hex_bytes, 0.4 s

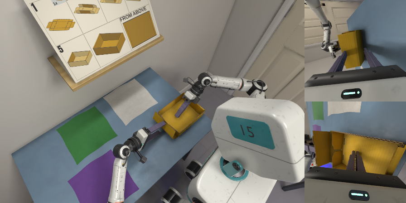R 173 950 522, -49 76 -43, 57 65 50, 4. L 64 898 411, 70 38 61, -29 93 -25, 70. Base. Camera 969, 2 84 54, 100 -2 0

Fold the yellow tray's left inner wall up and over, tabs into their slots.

800800800800800800F018097C48637F47F6805737800800800
